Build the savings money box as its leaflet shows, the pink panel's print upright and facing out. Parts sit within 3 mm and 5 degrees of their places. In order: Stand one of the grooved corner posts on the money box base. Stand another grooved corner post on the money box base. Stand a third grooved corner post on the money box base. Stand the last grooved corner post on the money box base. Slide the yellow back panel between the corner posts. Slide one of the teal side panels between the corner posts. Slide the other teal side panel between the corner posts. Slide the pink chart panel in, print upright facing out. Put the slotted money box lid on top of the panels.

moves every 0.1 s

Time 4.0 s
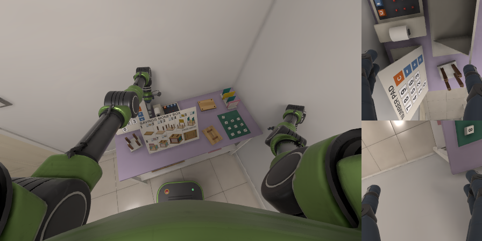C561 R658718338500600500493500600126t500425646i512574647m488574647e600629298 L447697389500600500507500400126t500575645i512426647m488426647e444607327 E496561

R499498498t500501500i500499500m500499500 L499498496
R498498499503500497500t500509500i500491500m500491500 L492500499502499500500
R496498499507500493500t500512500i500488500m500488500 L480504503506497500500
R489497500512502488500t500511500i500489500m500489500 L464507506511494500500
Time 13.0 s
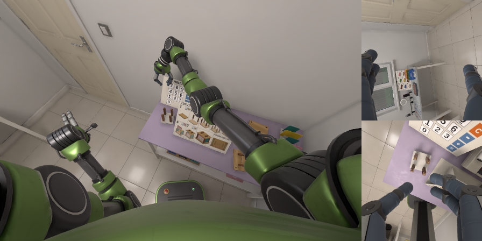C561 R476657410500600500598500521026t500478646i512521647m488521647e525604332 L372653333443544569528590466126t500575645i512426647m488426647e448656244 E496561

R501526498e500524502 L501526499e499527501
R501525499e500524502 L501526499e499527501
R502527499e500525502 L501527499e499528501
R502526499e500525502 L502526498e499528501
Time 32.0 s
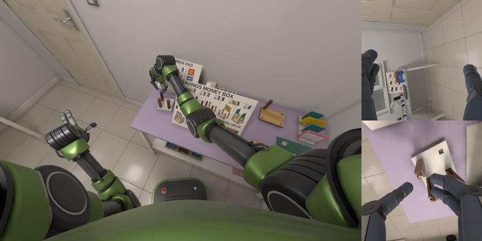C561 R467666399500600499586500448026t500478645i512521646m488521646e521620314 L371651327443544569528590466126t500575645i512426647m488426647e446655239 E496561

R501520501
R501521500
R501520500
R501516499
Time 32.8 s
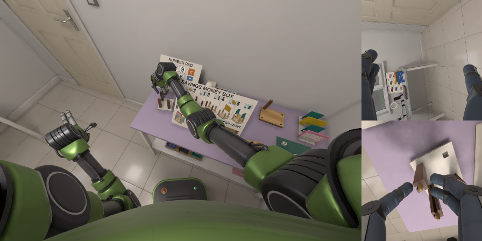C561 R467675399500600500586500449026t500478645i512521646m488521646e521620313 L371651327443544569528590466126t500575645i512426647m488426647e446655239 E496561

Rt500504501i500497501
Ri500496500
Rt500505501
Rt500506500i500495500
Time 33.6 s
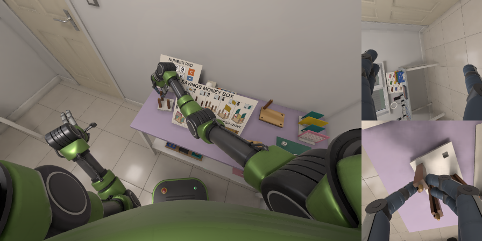C561 R467675399500600500586500448014t500486646i512514646m488521646e521620313 L371651327443544569528590466126t500575645i512426647m488426647e446655239 E496561

Rt500504499
Rt500506499
Rt500507499
Rt500507498
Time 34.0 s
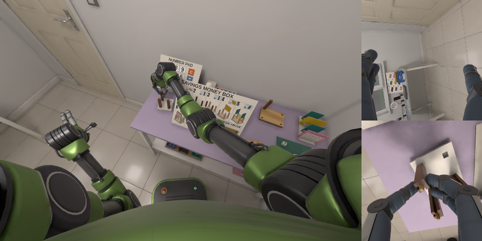C561 R467675399500600500586500448013t500488646i512515647m488521646e521620313 L371651327443544569528590466126t500575645i512426647m488426647e446655239 E496561

hold
hold
R501495499
R501491499
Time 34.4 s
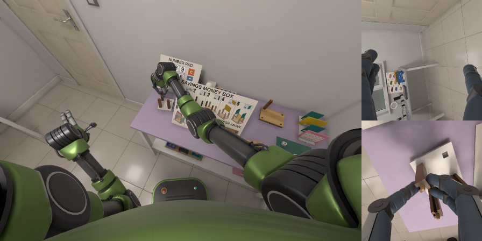C561 R467675399500600500586500448012t500489646i512515647m488521646e521620313 L371651328443544569528590466126t500575645i512426647m488426647e446655239 E496561

R501487499
R501485499
R501485499
R501486499
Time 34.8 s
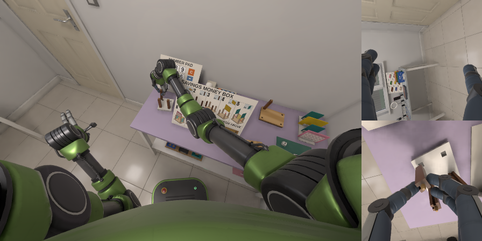C561 R467670400500600500586500449012t500489646i512516648m488521646e521620313 L371651327443544569528590466126t500575645i512426647m488426647e446655239 E496561

R501490499
hold
hold
hold
hold
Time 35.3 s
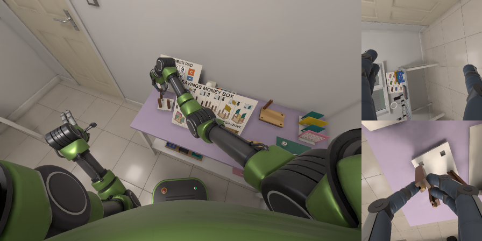C561 R467669400500600500586500448012t500489646i512516648m488521646e521620313 L371651327443544569528590466126t500575645i512426647m488426647e446655239 E496561

R504492508500501500500
R507484517500503500500
R517472527500505500500
R528465530500506500500
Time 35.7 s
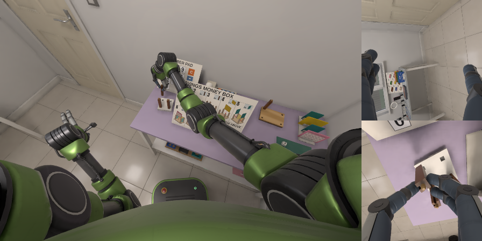C561 R469664405500600500584500446012t500489646i512516648m488521646e521616317 L371651328443544569528590466126t500575645i512426647m488426647e446655239 E496561

R543457528500508500500
R555454523500509500500
R566454515500511500500
R573457508500511500500
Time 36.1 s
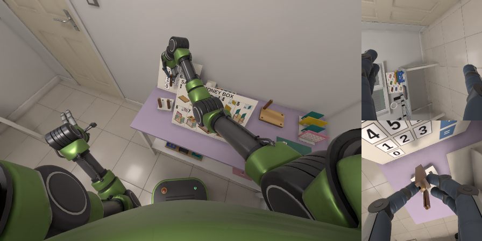C561 R487649413500600500578500437012t500489646i512516648m488521646e527613322 L371651327443544569528590466126t500575645i512426647m488426647e446655238 E496561

R577464500500512500500
R580470493500512500500
R581476486500513500500
R582481481500513499500
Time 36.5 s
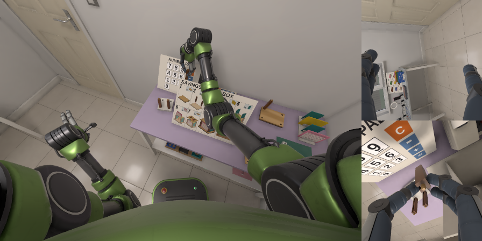C561 R512640411499600500568501427012t500489646i512516648m488521646e538619321 L371651327443544569528590466126t500575645i512426647m488426647e446655239 E496561

R581486477500513499500
R581489474499513499500
R581492472499512500500
R581493471499511499500
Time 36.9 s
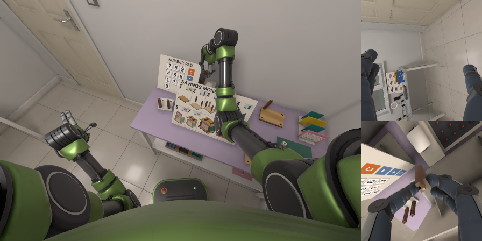C561 R538636403500600500557501418012t500489646i512516648m488521646e550626316 L371651327443544569528590466126t500575645i512426647m488426647e446655239 E496561

R580495471499509499500
R580496471499506499500
R580497472499504499500
R581499473499502498500
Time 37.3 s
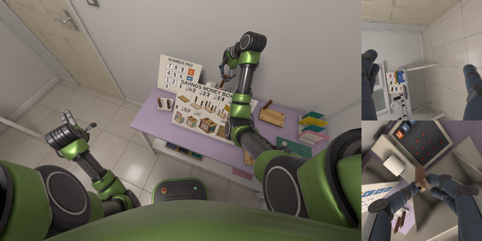C561 R564635394500600500551500414012t500489646i512516648m488521646e562631311 L371651328443544569528590466126t500575645i512426647m488426647e446655239 E496561

R581500474
R581502475499499498500
R581504476
R581506477499498498500
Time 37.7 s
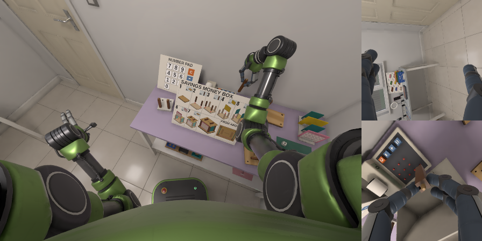C561 R591636386502600499552498414012t500489646i512516648m488521646e574632307 L371651328443544569528590466126t500575645i512426647m488426647e446655239 E496561

R581508478499497498500
R582510479499497498500
R582511480499496498500
R582513481499496498500
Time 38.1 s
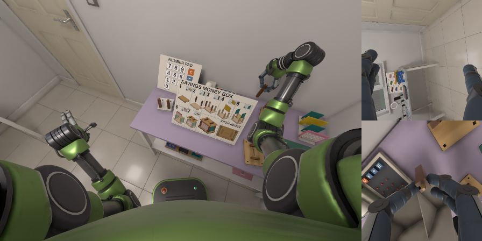C561 R617640380504600498555496416012t500489646i512516648m488521646e586630304 L371650328443544569528590466126t500575645i512426647m488426647e445655239 E496561

R581513482499496498500
R580515482499496498500
R579519483500496498500
R577526483500496498500
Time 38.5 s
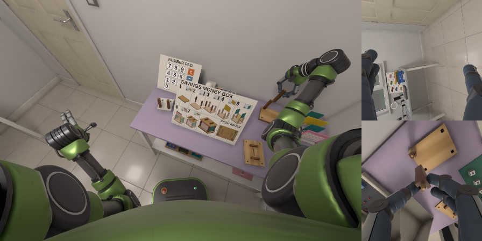C561 R644645374505600497559494419012t500489646i512516648m488521646e598624302 L371650328443544569528590466126t500575645i512426647m488426647e445655239 E496561

R572536484500496498500
R565543486500496498500
R553549489500496498500
R541550492500497498500
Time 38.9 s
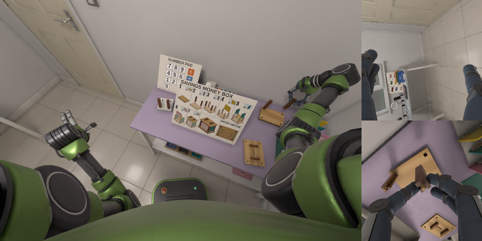C561 R665660370507600497562493422012t500489646i512516648m488521646e608617300 L371650328442544569528590466126t500575645i512426647m488426647e445655239 E496561

R527545495500498498500
R517536497
R508522499
R503511499
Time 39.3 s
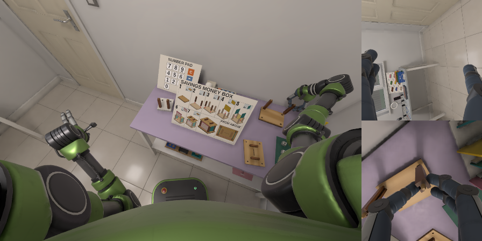C561 R671671370508600497563492423012t500489646i512516648m488521646e612613300 L371650328442544569528590466126t500575645i512426647m488426647e445655239 E496561

hold
hold
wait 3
R498498499
R497498499
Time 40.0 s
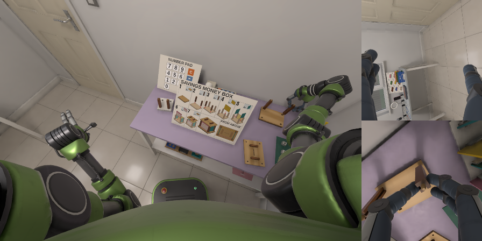C561 R671672370508600497563492423012t500489646i512516648m488521646e612613300 L371650328442544569528590466126t500575645i512426647m488426647e445655239 E496561

hold
hold
hold
hold
R498500499
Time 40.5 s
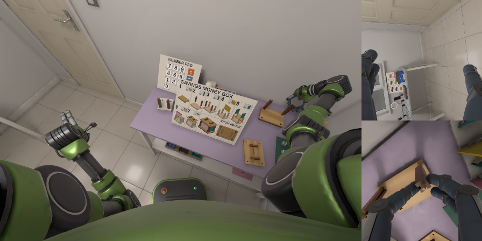C561 R670672370508600497563492423012t500489646i512516648m488521646e612613300 L371650328442544569528590466126t500575645i512426647m488426647e445655239 E496561

R497502498501500499500
R497504498
R498505498
R499505499
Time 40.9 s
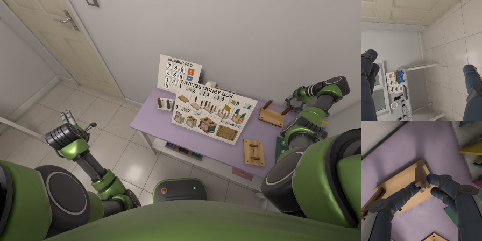C561 R670673369509600498563492423012t500489646i512516648m488521646e611615300 L371650328442544569528590466126t500575645i512426647m488426647e445655239 E496561

R499506499
R499506499
R499506499
hold
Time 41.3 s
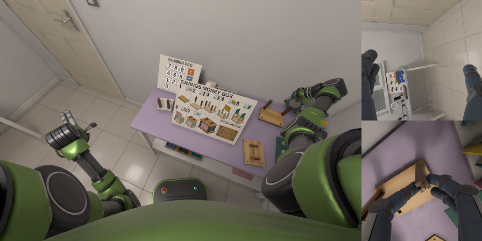C561 R670676369509600498563492423012t500489646i512516648m488521646e611615300 L371650328442544569528590466126t500575645i512426647m488426647e445655239 E496561

hold
R499500499
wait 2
Rt500498500i500495498
Rt500499500i500498499
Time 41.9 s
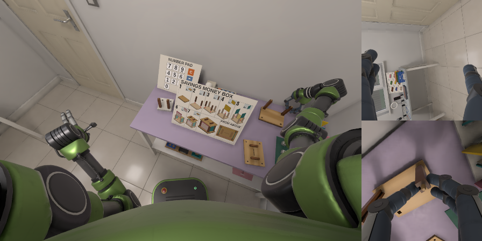C561 R670676370509600498563492423013t500488646i512515647m488521646e611615300 L371650328442544569528590466126t500575645i512426647m488426647e445655239 E496561

Ri500501500m500501500
R499497499t500499500i500503501m500502500
R500488499t500498500i500504500m500504500
R499476499t500496500i500505500m500505500
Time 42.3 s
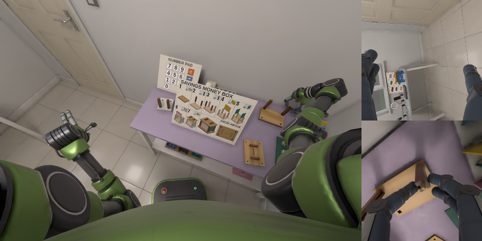C561 R670675369509600498563492423018t500486646i512518648m488523646e611615300 L371650328442544569528590466126t500575645i512426647m488426647e445655239 E496561

R493461501500501500500t500491499m500505500
R483452503i500503499m500501500
R465450508500500500500t500495500i500501499m500498500
R448454511500498501500m500495500
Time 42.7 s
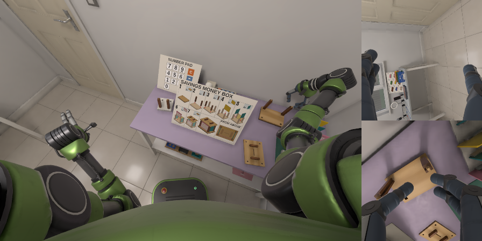C561 R664660371509600498562493422028t500478645i512522647m488525646e609617300 L371650328442544569528590466126t500575645i512426647m488426647e445655239 E496561

R434464514500497501500
R425475516500496501500
R421484517500496501500
R420489517500496502500i500499500
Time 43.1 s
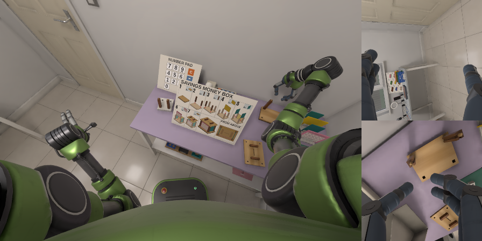C561 R640652377509600498566493425026t500478646i512522647m488522646e598625301 L371650328442544569528590466126t500575645i512426647m488426647e445655239 E496561

R420492517500496502500
R420493517500495502500
R420493518500495502500
R420493519500495502500
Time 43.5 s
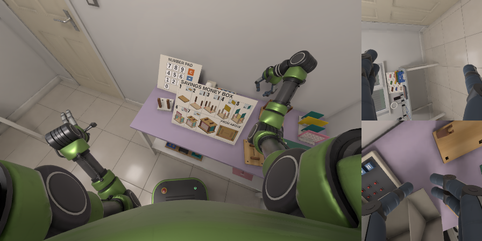C561 R615650383507600499570494429026t500478646i512521647m488521646e586631303 L371650328442544569528590466126t500575645i512426647m488426647e445655239 E496561

R421493520500496502500
R421494521500496501500
R422495522500496501500
R422495523501496501500
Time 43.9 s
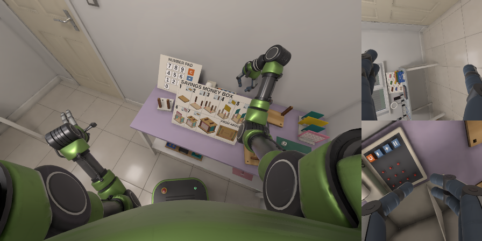C561 R589649390506600499573495432026t500478646i512521647m488521646e575632306 L371651328442544569528590466126t500575645i512426647m488426647e445655239 E496561

R422495524501496502500
R422495526501497502500
R423495526500497502500
R423496527500498502500
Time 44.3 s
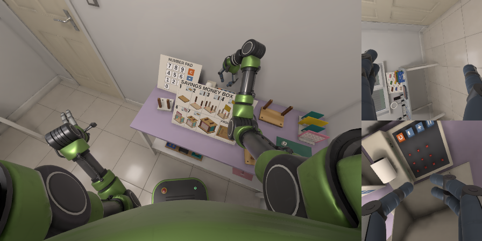C561 R564647399504600499575496434026t500478646i512521647m488521646e565630311 L371651328442544569528590466126t500575645i512426647m488426647e446655239 E496561

R424496527500498502500
R423495528501498502500
R424496528
R423496528501498501500
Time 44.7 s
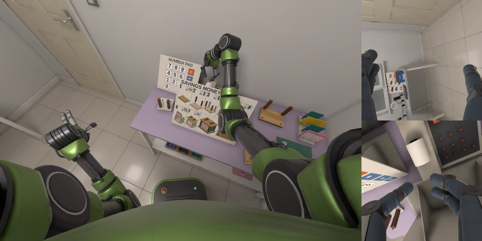C561 R539646408503600499577497436026t500478646i512521647m488521646e554625317 L371651327442544569528590466126t500575645i512426647m488426647e446655239 E496561

R424496527500498501500
R423497525
R422499521501498502500
R421502515501498502500
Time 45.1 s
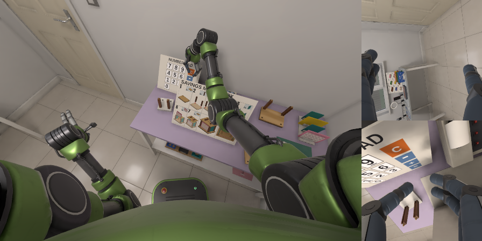C561 R514646417502600499578498438026t500478646i512521647m488521646e542616324 L371651327442544569528590466126t500575645i512426647m488426647e446655239 E496561

R422507503501497502500
R425512490501496501500
R434520471501496501500
R444525455501496501500
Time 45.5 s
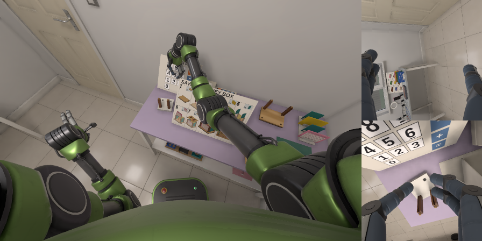C561 R490650413501600499581499441026t500478646i512521647m488521646e531612324 L371651327442544569528590466126t500575645i512426647m488426647e446655238 E496561

R457530442500496501500
R468531436500495501500
R478530437500494501500
R487526442500494501500
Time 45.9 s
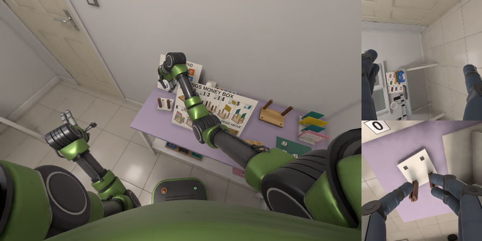C561 R479660394500600500584500446026t500478646i512521647m488521646e528627310 L371651327443544569528590466126t500575645i512426647m488426647e446655239 E496561

R495520453
R502515463499497500500
R504509477
R503504488
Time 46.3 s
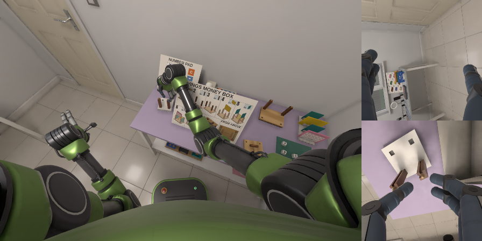C561 R479665382500600500586500448026t500478646i512521647m488521646e530636300 L371651328443544569528590466126t500575645i512426647m488426647e446655239 E496561

hold
hold
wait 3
R502500499
R503500499
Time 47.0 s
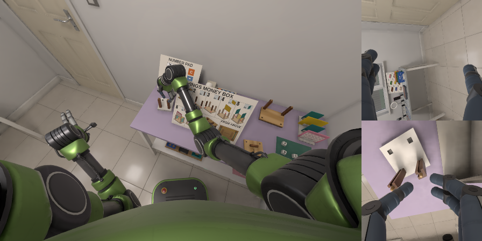C561 R479666382500600499586500449026t500478646i512521647m488521646e530636299 L371651328443544569528590466126t500575645i512426647m488426647e446655239 E496561

hold
hold
hold
R501506500
R501513501
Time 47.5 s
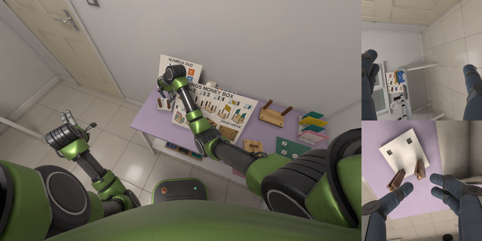C561 R479666382500600499586500448026t500478646i512521647m488521646e530636299 L371651328443544569528590466126t500575645i512426647m488426647e446655239 E496561

R500519501501500500500
R500521500
R500519499
R501515499
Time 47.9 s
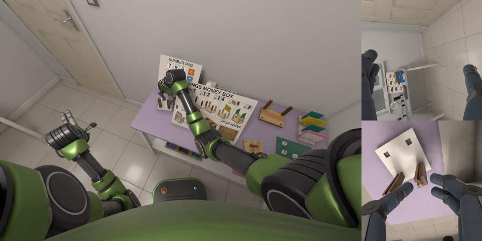C561 R479673382500600500586500448026t500478646i512521647m488521646e531637298 L371651328443544569528590466126t500575645i512426647m488426647e446655239 E496561

R501509499
hold
hold
hold
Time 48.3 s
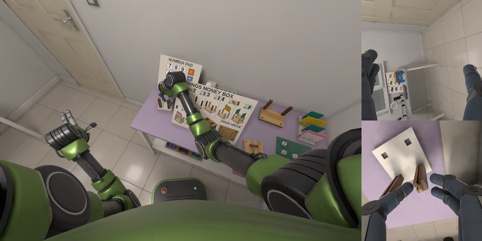C561 R479675382500600500586500448026t500478646i512521647m488521646e531638297 L371651328443544569528590466126t500575645i512426647m488426647e446655239 E496561

hold
Rt500505500i500496500
hold
Rt500505500i500495500
Rt500506500i500495500
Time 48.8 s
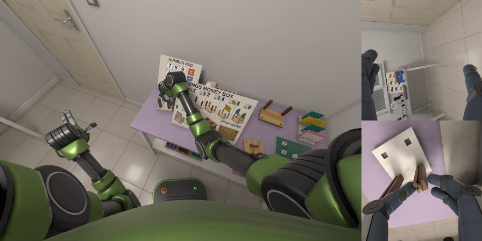C561 R479675382500600500586500448019t500483646i512516647m488521646e531638297 L371651328443544569528590466126t500575645i512426647m488426647e446655239 E496561

Ri500495500
Ri500494499
Rt500503500i500494499
Rt500504499i500494498
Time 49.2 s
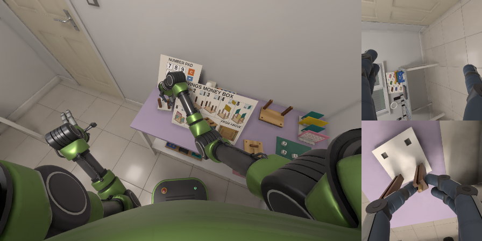C561 R479675382500600500586500448014t500486646i512513647m488521646e531638297 L371651328443544569528590466126t500575645i512426647m488426647e446655239 E496561

Rt500506498
Rt500507497
Rt500508497
hold
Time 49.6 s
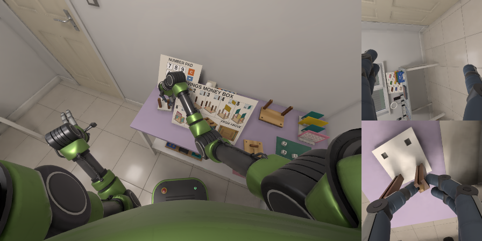C561 R479675382500600500586500448013t500488645i512515647m488521646e531638297 L371651328443544569528590466126t500575645i512426647m488426647e446655239 E496561

hold
R501496499
R501492499
R501487500
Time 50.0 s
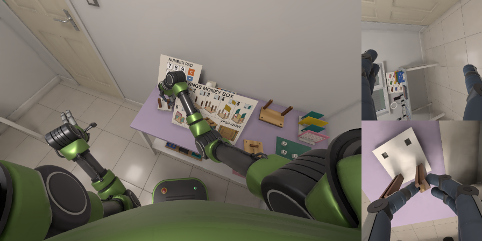C561 R479674382500600500586500448012t500489645i512515647m488521646e531638297 L371651328443544569528590466126t500575645i512426647m488426647e446655239 E496561

R501485500
R501484500
R501486499
R501490499
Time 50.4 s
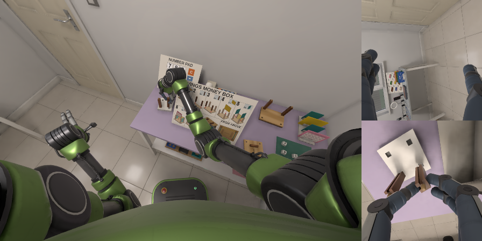C561 R479669383500600500586500449012t500489645i512515647m488521646e530637298 L371651328443544569528590466126t500575645i512426647m488426647e446655239 E496561

hold
hold
hold
R498491506500501500500
R496482514
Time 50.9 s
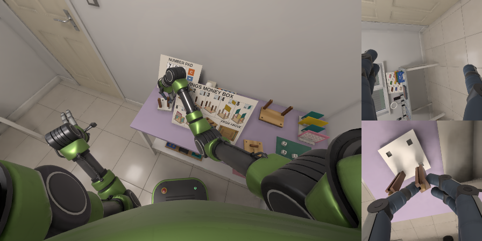C561 R479668383500600500586500448012t500489645i512515647m488521646e530637299 L371651328443544569528590466126t500575645i512426647m488426647e446655239 E496561

R497470526500502500500
R501462535500503500500
R508454544500505500500
R515448550500506500500
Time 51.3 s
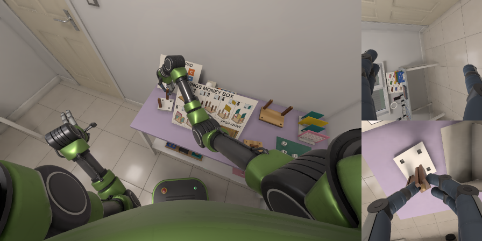C561 R479658393500600500584500446012t500489645i512515647m488521646e527628308 L371651328443544569528590466126t500575645i512426647m488426647e446655239 E496561

R524445552500507500500
R532445550501508500500
R545451542501508500500
R557458532501508500500
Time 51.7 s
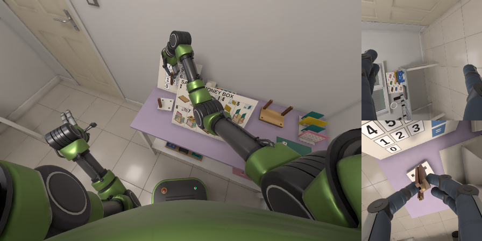C561 R488641409500600500579500439012t500489645i512515647m488521646e529614322 L371651327443544569528590466126t500575645i512426647m488426647e446655239 E496561

R569468518500506500500
R576478507500505500500
R580487495500503499500
R581495488500503499500
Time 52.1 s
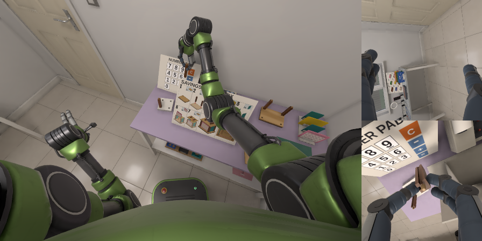C561 R511632414500600500575500434012t500489645i512515647m488521646e539613325 L371651327443544569528590466126t500575645i512426647m488426647e446655238 E496561

R581499483
R580502480500502499500
R579503479
R579503478499501498500
